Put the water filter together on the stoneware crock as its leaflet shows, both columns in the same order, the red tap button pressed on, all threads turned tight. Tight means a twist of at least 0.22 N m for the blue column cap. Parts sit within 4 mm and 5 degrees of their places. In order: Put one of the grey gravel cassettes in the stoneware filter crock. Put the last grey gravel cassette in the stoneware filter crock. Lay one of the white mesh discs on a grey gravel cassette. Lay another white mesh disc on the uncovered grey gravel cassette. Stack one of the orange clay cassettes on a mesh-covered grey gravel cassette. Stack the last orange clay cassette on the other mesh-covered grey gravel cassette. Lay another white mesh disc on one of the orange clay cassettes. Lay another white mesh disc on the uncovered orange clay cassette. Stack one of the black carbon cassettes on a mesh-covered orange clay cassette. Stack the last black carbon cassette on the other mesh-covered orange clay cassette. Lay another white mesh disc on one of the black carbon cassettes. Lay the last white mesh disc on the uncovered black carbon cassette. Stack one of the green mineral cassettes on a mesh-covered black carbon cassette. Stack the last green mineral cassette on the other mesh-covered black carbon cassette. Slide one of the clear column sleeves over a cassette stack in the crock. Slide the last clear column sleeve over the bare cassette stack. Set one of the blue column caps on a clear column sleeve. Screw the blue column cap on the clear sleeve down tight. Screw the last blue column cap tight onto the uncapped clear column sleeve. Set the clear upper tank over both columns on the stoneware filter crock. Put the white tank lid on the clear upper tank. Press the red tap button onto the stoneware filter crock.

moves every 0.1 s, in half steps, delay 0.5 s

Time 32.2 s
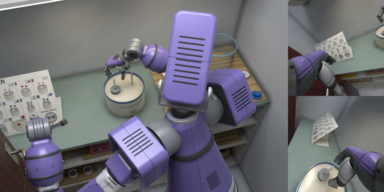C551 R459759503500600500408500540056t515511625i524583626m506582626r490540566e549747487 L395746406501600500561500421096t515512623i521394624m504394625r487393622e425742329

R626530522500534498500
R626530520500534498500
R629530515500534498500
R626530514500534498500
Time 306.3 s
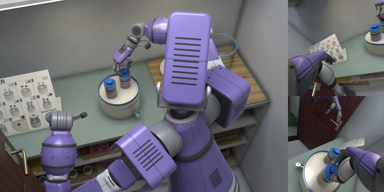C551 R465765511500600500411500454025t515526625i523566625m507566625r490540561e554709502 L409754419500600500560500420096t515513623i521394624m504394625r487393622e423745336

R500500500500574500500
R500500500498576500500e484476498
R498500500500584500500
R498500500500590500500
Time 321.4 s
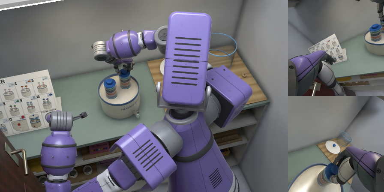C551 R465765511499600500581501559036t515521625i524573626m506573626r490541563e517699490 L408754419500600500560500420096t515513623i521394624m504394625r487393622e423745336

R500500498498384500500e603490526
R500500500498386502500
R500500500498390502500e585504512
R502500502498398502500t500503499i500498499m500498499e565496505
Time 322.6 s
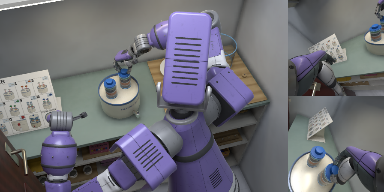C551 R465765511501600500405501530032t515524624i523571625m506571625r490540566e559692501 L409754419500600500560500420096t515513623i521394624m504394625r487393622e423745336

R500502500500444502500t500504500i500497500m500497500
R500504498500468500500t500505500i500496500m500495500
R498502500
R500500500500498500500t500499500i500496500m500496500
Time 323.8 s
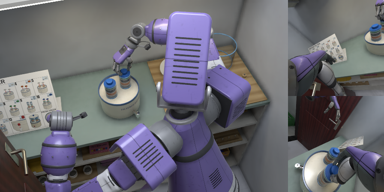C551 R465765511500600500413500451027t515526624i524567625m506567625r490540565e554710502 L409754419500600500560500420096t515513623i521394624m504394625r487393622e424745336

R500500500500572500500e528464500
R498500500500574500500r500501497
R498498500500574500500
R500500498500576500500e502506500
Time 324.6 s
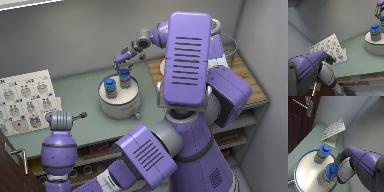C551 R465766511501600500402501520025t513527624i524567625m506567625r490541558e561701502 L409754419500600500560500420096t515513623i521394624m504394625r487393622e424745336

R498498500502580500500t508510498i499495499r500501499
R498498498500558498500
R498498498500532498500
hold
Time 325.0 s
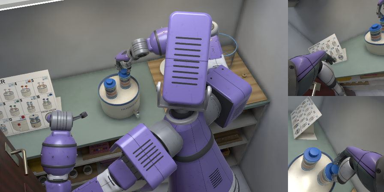C551 R465766511500600499436501577024t511527624i524567625m506567625r490542556e556706502 L409754419500600500560500420096t515513623i521394624m504394625r487393622e424745336

Rt508511498
R498498500500502500500
hold
hold
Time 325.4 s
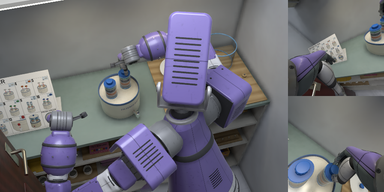C551 R465766511499600500474500597025t512526624i524567625m506566625r490543555e546706501 L409754419500600500560500420096t515513623i521394624m504394625r487393622e424745336

Rt505510498i499497499m500497499
Rt502504500i500499500m500499500
Rt500499500i500501500m500501500
Rt500499500i500501500m500501500
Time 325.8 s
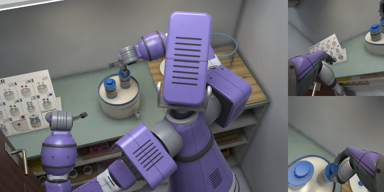C551 R465765511499600500475499597026t515526624i523566625m506566625r490543555e545706501 L409754419500600500560500420096t515513623i521394624m504394625r487393622e424745336

Rt500498500i500502500m500502500
Rt500498500i500503500m500502500
Ri500502500
Rm500502500r500499501
R502502500500498498500i500501500m500502500r500499505
R502502500500484498500t501499500i500502500m500502500r500498508
R500500500500466500500m500502500r500498508
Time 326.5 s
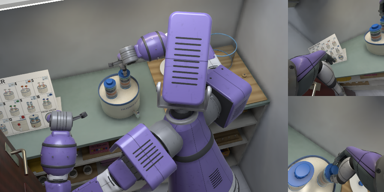C551 R464765511499600500476500597030t514523625i524568625m506568625r490543555e545706501 L409754419500600500560500420096t515513623i521394624m504394625r487393622e424745336

R500500500498440500500r500499505e549496507
R500500500498422500500r500499503
R502500500500428502500i500501500
R500498502500448502500r500500501
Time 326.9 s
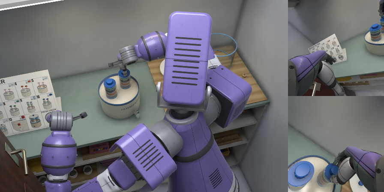C551 R465765511500600500474500596033t514522625i524570625m506571625r490542558e546706501 L409754419500600500560500420096t515513623i521394624m504394625r487393622e424745336

R500498502500472500500
R500498500500490500500
hold
R500500500t500503499i500499500m500498500
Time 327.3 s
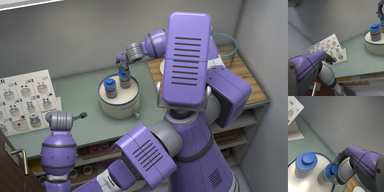C551 R465765511501600500434501575035t515521625i524572625m506572625r490540565e557706503 L409754419500600500560500420096t515513623i521394624m504394625r487393622e423745336

Rt500509499i500493500m500493500
Rt500511500i500489500m500488500
Rt500507500i500492500m500493500
Rt501508498i499500499m500498498r500500499
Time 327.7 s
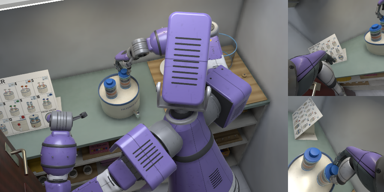C551 R465765511500600500421500561036t515521625i524572625m506572625r490540566e559706503 L408754419500600500560500420096t515513623i521394624m504394625r487393622e423745336

Rt502523492i498494497m499492495r500500497
Rt504536484i498487495m499486492
Ri498485495m499484493r500500497
R498498502500502502500t505536484i498482494m500481492r500500497
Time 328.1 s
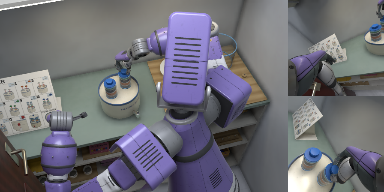C551 R465765511500600500421500561026t515526625i524566626m507566626r490540566e559706503 L409754419500600500560500420096t515513623i521394624m504394625r487393622e423745336

R496496503500516502500e492492499
R496496503500534500500i498482494r500500497
R496496501500546500500r500501497
R498496502500552500500
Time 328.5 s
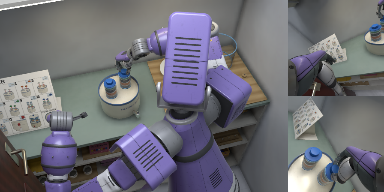C551 R465766511501600500421501561023t515529624i523567625m506566624r490540563e559706503 L409754419500600500560500420096t515513623i521394624m504394625r487393622e423745336

R498496502502552500500
R500496502502544500500t512536484i497485495r500501498
R501496504502528500500
Rt516536483m497480491r500501498
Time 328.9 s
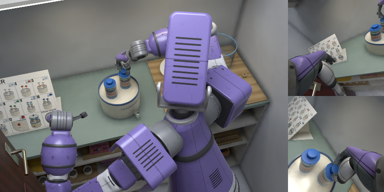C551 R465766511500600499435501576022t511529624i524565624m508567625r490541559e555705502 L409754419500600500560500420096t515513623i521394624m504394625r487393622e423745336

hold
R503496504500502502500
Rt517536484r500501500e500492500
hold
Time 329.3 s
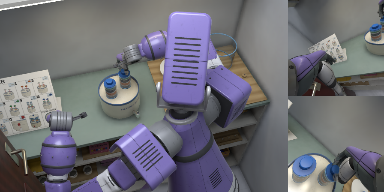C551 R464766511500600500461501592021t508529623i524564624m508567625r490542557e548706502 L408754419500600500560500420096t515513623i521394624m504394625r487393622e423745336

Rt517537483
Rt514530489i497487496m498484494
Rt505512497i499495499m499494498
Rt495500499i500501500m501500500
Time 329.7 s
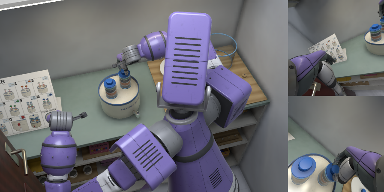C551 R465766511500600499462500592022t509529623i524564625m507567625r490543556e548706502 L408754419500600500560500420096t515513623i521394624m504394625r487393622e423745336

Rt495499499i500502500m501502500
Rt496499499i500503500m501502500
Rt498499500i500502500m500502500
Rt499496500i500505500m500505500r500499501
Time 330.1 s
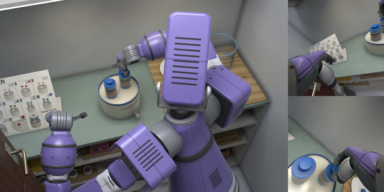C551 R464766511500600500462500592022t515528624i524564625m506567625r490543556e548705502 L408754419500600500560500420096t515513623i521394624m504394625r487393622e423745336

Rt502495500i500506500r500498504
Rt504496500i499504500m499502500r500497507
Rt504499500i499501500r500498507
Rr500499505
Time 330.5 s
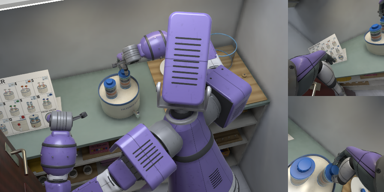C551 R465765511500600500463500593029t510524624i525568625m507569625r490543556e548705502 L409754419500600500560500420096t515513623i521394624m504394625r487393622e423745336

Rr500500503
Rr500500502
Rt501501501
hold
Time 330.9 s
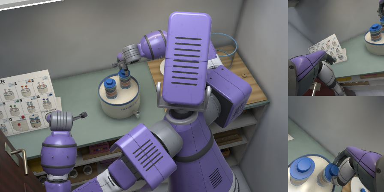C551 R465765511500600500463500593038t513520624i524573625m506573625r490540562e548705502 L409754419500600500560500420096t515513623i521394624m504394625r487393622e423745336

R500500500500498500500
R500500500500488500500
R500500500500474500500
R500500500500454500500
R500500500500436500500
R502500500500442500500e541496502
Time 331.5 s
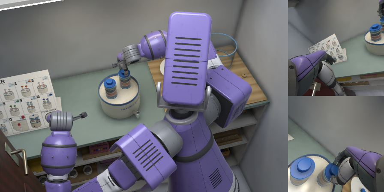C551 R465765511500600500462500593036t515521625i524572625m506572625r490540566e548705502 L409754419500600500560500420096t515513623i521394624m504394625r487393622e423745336

R500500502500460500500
R500498502500480500500
R500500500
R500500500498498500500
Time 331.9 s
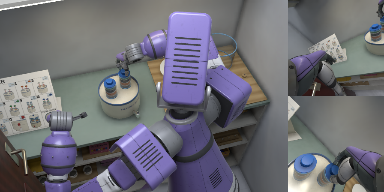C551 R465765511500600500440500580036t515522625i524572625m506572625r490540566e555706502 L409754419500600500560500420096t515513623i521394624m504394625r487393622e423745336

Rt500503500i500499501m500498500
Rt500509500i500493501m500492500
Rt500511500i500489500m500488500
Rt500502499i500497499m500496500
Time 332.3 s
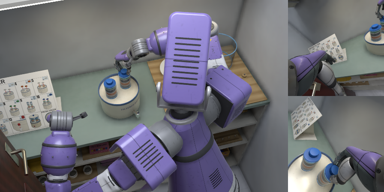C551 R465765511500600500421500562036t515522625i524572625m506572625r490540566e559705503 L409754419500600500560500420096t515513623i521394624m504394625r487393622e423745336

Rt501511497i499497498m500498498r500500499
Rt503525491i498491497m500492495r500500497
Rt504538484i498484495m499486493
Rt505538483i498483494m499485493r500500497
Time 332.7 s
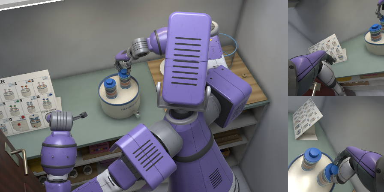C551 R465765511500600499421501561028t515525625i524569626m506568625r490540566e559705503 L409754419500600500560500420096t515513623i521394624m504394625r487393622e423745336

R498498500500502502500t505538483i498481493m499483492r500500497
R498498500500512500500m500483493
R498498500500526500500i497482494r500500497
R498498500500538500500r500501497
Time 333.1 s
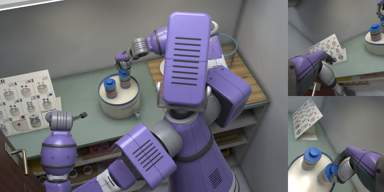C551 R465766511500600499421501561025t515527624i523567625m506566625r490540564e559705503 L409754419500600500560500420096t515513623i521394624m504394625r487393622e423746336

R498498500500542500500
R498496502500542498500
R500496502502534498500t512537483m499482492r500501498e473492498
R503496504502522500500
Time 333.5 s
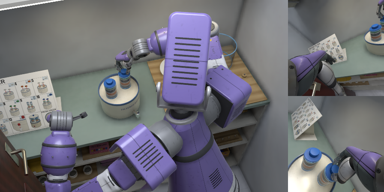C551 R465766511500600499425500566023t513528624i525566625m506566624r490540560e558706503 L409754419500600500560500420096t515513623i521394624m504394625r487393622e423745336

R503496504t515538483
hold
Rt517537483r500501499
Rt514530489i498488496m498485494
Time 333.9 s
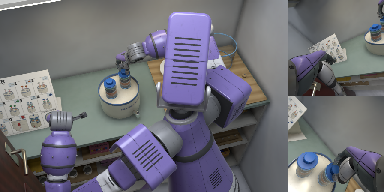C551 R464766511500600499447501585022t508529624i524564624m507567625r490541558e552706502 L408754419500600500560500420096t515513623i521394624m504394625r487393622e423745336

Rt506512497i499495499m499494498r500501500
Rt499500500i500501500m500501500r500499501
Rt499499500i499501500
Rt500499500i499502500m501502500
Rt500499500i500502500m500502500
Rt501496500i500505500m500505500r500500501
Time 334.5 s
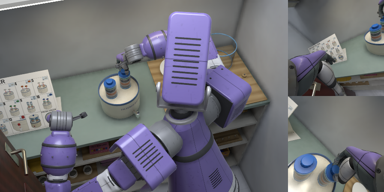C551 R464766511500600500452500588022t508529624i525564625m507567625r490543555e551706502 L408754419500600500560500420096t515513623i521394624m504394625r487393622e423745336

Rt505494500i500507500r500499505
Rt506496500i499505500m499502500r500498506
Rt506499500i499501500r500498506
Rt503498500i500501500m499502500r500500505
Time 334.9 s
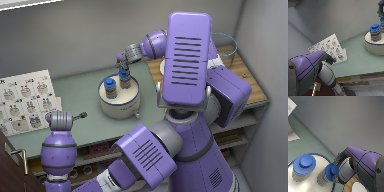C551 R465765511500600500453500588028t507525624i524567625m507569625r490542556e551705502 L409754419500600500560500420096t515513623i521394624m504394625r487393622e423745336

R500492498
R500482500
R500468500t501500500r500500501
R500458500
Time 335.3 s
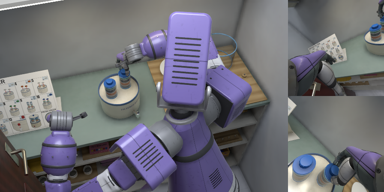C551 R465765511500600500453500588037t513521624i524573625m507572625r490540562e551705502 L409754419500600500560500420096t515513623i521394624m504394625r487393622e423745336

R500462500
R500474500
R500488500
R500496500
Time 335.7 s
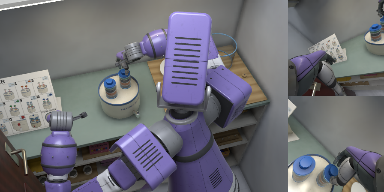C551 R465762511500600500453500588040t514519624i524574625m506575625r490541566e551704502 L409754419500600500560500420096t515513623i521394624m504394625r487393622e423745336

hold
hold
Rt500499501i500502501
Rt500493502i499509502m500504501r500499504
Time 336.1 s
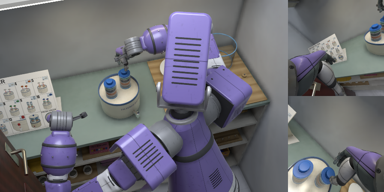C551 R465756511500600500453500588040t515520624i524574625m506575625r490540566e552701502 L409754419500600500560500420096t515513623i521394624m504394625r487393622e423745336

Rt500483502i498516502m500514502r500499521
Rt500474499i498525499m499524501r498523548
Rt500476497i498522497m498525499r497558551
Ri499515497m498518498r498560533
Rr500543508
Rr500519498
Rr500509498
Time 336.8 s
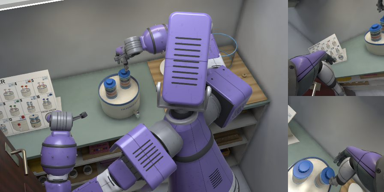C551 R465756511500600500453500588062t515508626i523587627m506583627r490538579e552701502 L409754419500600500560500420096t515513623i521394624m504394625r487393622e423745336

Rm500501500
hold
hold
R515502506t500507501i499498501m500497500r500497500
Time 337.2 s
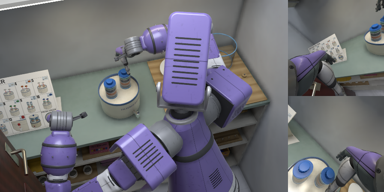C551 R465756511500600500453500588096t515489623i522606624m504605625r488600623e552701502 L409754419500600500560500420096t515513623i521394624m504394625r487393622e423745336

R536506513500502500500t500512501i499492501m500492500r500492500e535496501
R568510523500506500500t500516501i500489501m500488500r500488500
R593514531498506500500t500513500i500487500m500488500r500488500
R614522536498508498500t500513500i500488500m500488500r500488500
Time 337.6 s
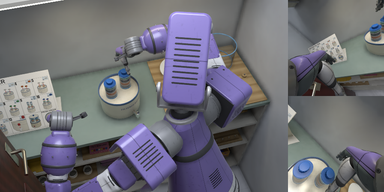C551 R465756511500600500453500588096t515488623i522606624m504606625r487607621e552701502 L409754419500600500560500420096t515513623i521394624m504394625r487393622e423745336

R619520540500508500500t500514500i500488500m500488500r500488500
R621520539500508500500t500516500i500487500m500488500r500488500
R623520541500508500500t500513500i500488500m500488500r500488500e612508462
R621520541500508500500t500509500i500488500m500488500r500488500e606506453
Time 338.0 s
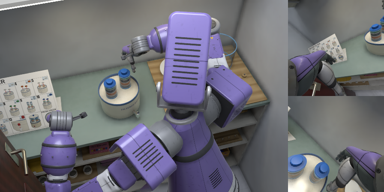C551 R478758516500600500456500590075t515504624i521594625m504595625r488595621e565702502 L408754419500600500560500420096t515513623i521394624m504394625r487393622e424745336

R619520540500508500500t500501500i500490500m500488500r500489500
R619518540500508498500t500501500i500495500m500495500r500495500
R621524539500508498500t500498500i500499500m499500500r500497500
R621518541500508500500t501507498i500497499m500499499
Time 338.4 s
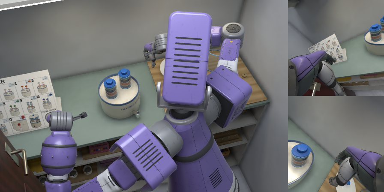C551 R504762524500600500461500592043t515521624i521578625m504580625r488580622e590705496 L409754419500600500560500420096t515513623i521394624m504394625r487393622e423745336

R623520541500508500500t500501500i500499500m500498500e560508439
R619520540500508500500t500504500i500497500m500498500r500499500e551508444
R621520539500508500500t501510498i500494499m500497500e543508447
R623518543500510500500t500501500i500499500m500499500e536506453
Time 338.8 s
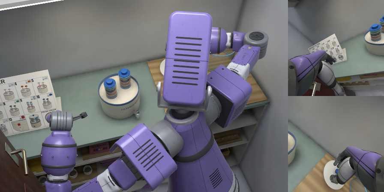C551 R530766533500600500467500594032t515524624i521570625m504571625r488570622e610707484 L409754419500600500560500420096t515513623i521394624m504394625r487393622e424745336

R619520540500508500500t500496500i500502500
R619520540500508500500t499493502i500504501
R623520541500508498500
R617518540502508500500e508504487
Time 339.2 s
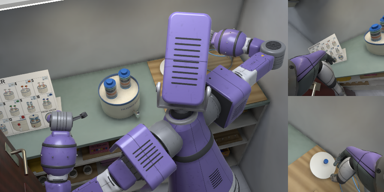C551 R557771542500600500472500596024t515529624i521566625m504569625r488569621e622709471 L408754419500600500560500420096t515513623i521394624m504394625r487393622e423746336

R602516536502508500500e502506498
R576512526e500504500
R546508514500504498500
R521502507
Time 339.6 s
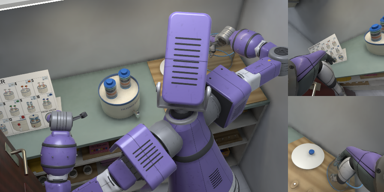C551 R584775551500600499478501598028t515525625i521568625m504568625r488569621e626709465 L409754419500600500560500420096t515513623i521394624m504394625r487393622e423745336

hold
hold
hold
hold
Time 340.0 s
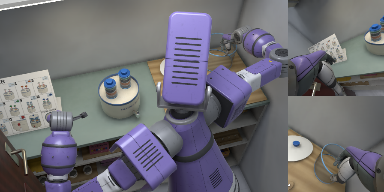C551 R601778557499600500482500598028t515525625i521568625m504568625r488569621e626710464 L409753419500600500560500420096t515513623i521394624m504394625r487393622e424745336

R500514500t500505500i500497500m500498501r500497500
R500530502t500506499i500498500m500499500r500495500
R498552502t501516496i500492498m500496499
R498568500502500500500t500501500i500499500m500499500
R500578500t501508498i500495499m500497499
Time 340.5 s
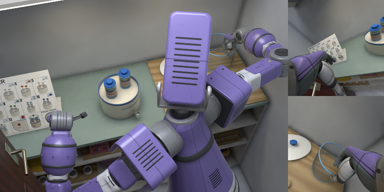C551 R602778557500600499483501598028t515525625i521568625m504568625r488569621e626710464 L409754419500600500560500420096t515513623i521394624m504394625r487393622e424745336

R500576500t500494502i500501501m500499501
R500570500t500503499i500498499m500498499
R502558500t499494501i500501500m500499500
R502542500i500501500
